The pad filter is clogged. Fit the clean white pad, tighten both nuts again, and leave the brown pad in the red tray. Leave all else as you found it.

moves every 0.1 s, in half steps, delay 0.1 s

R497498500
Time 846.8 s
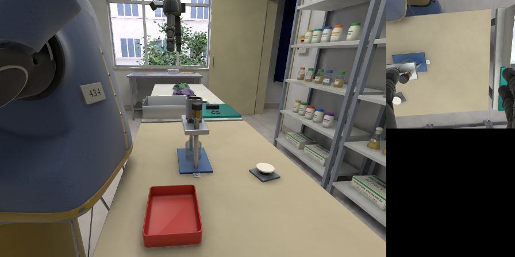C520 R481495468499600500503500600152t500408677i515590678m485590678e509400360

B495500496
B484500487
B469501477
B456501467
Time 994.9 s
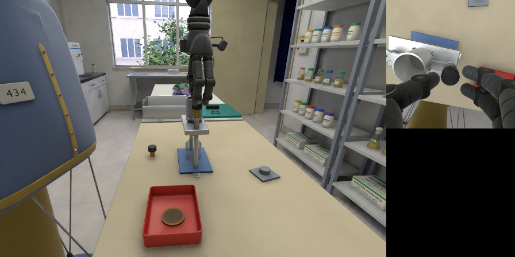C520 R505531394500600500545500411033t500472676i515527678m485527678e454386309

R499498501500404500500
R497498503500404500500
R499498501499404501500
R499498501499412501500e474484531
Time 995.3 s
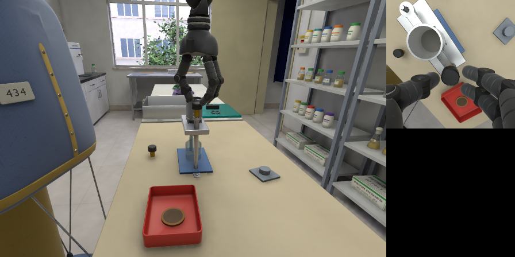C520 R505531394500600500593500464033t500472676i515527678m485527678e448382315

R500498503500448500500
hold
hold
hold
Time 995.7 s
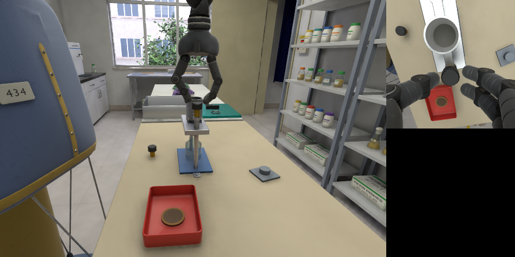C520 R505531394500600500599500487033t500472676i515527678m485527678e446381317

hold
R497506503t500504500i500495500m500496500
R497514503
R499514501i500495500m500496500
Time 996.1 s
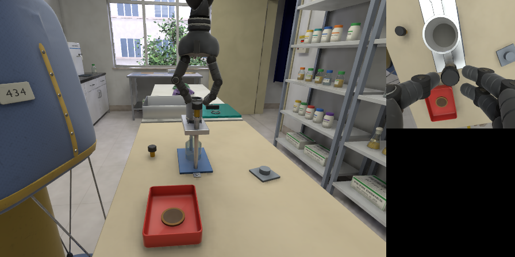C520 R505533394500600500599500486028t500474676i515524678m485525678e447381318

R499506501t500500501i500495500m500496500
R499502501499502499500t500499500m500496500
R499502501499512499500t500502500i500499500m500499500
R500500503500546500500t500511496i500493497m500494497
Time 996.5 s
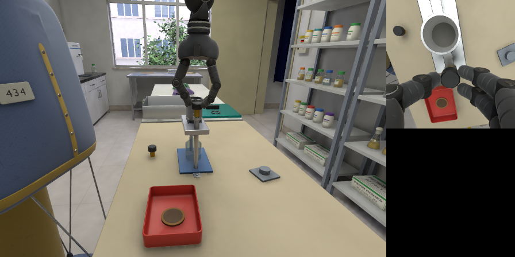C520 R505534394500600500598500482025t500473676i515520678m485521678e448382318

R500498503501582499500t500521492i500486494m500487495
R499498501501596499500t500526489i500482492m500483493e531520472
R499498501500600500500
R500498503500600500500t500526489i500483493m500483494
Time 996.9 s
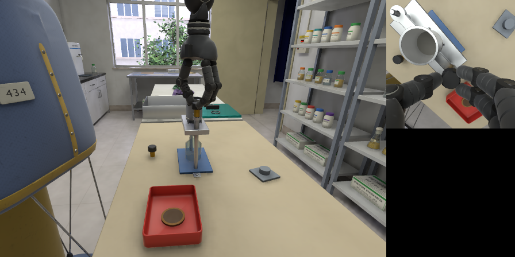C520 R505534394500600500565500424020t500476676i515518677m485519676e454386311

R501498501499600499500e527522476
R499496501499600499500t500524490
R499496501500600500500i500483494m500484494e528522477
R500498500501598499500
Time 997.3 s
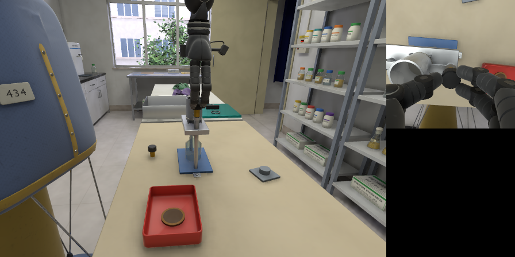C520 R505534394500600500495500400020t500476676i515518677m485519677e460391306

R499498501499598499500
R499498501499598499500t500523491i500484494m500485495e526524484
R500498503500600500500
R499498501500600500500t500522491i500485494e525526480
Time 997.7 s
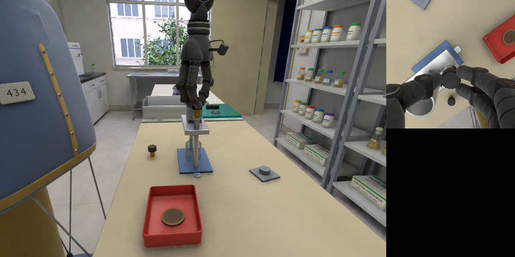C520 R505534394500600500428500431020t500476676i515518677m485519677e466396301

R499498501500598500500t500521491
R499498501500598500500t500521492m500486495e525526483
R499498501500598500500t500520492i500486495
R500498503499596499500
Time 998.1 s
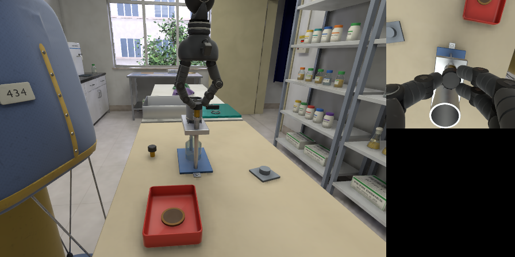C520 R505534394500600500400500499020t500476676i515518677m485519677e472402297

R500498503499594499500m500487495e522524488
R500498503501594499500t500519492
R500498503501594499500e522524485
R500498503500594500500
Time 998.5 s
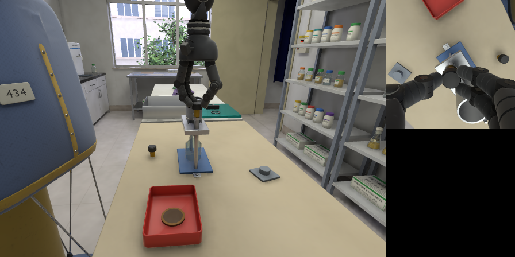C520 R505534394500600500424500565020t500477676i515519678m485520677e476407294

R500498503500596500500e520524492
R500498503500596500500
R500498503500594500500
R501498504500594500500e519524494
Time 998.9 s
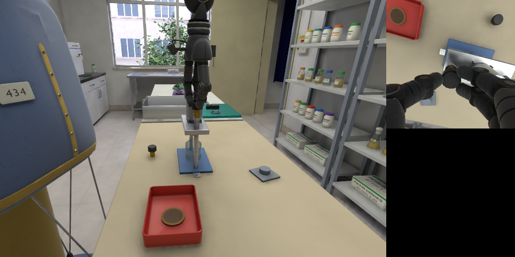C520 R505534394500600500487500599020t500477676i515519678m485520677e481413291

R501498504499594499500
R501498504499594499500
R501498504501594499500e516524491
R501498501501592499500
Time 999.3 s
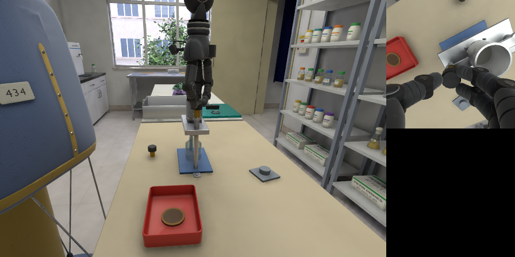C520 R504534394500600500556500583020t500476676i515518677m485519677e485418290

R501498501500562500500
R503498503500524500500
hold
hold
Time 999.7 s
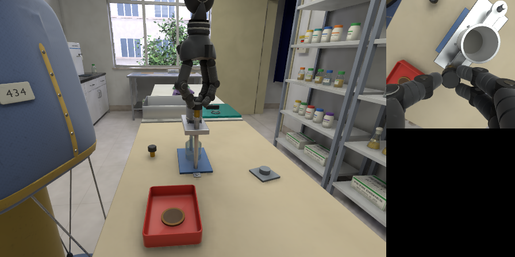C520 R504534394500600500577500564020t500476676i515518677m485519677e486420289

R501492501t500512496i500492497m500492498
R501486501t500502500i500499500m500499500
R501482501499486499500t500499500i500501500m500501500
R500482503499466499500t500497500i500503500m500504500e484478503
R497490503500438500500t500494500i500507500m500508500e484478506
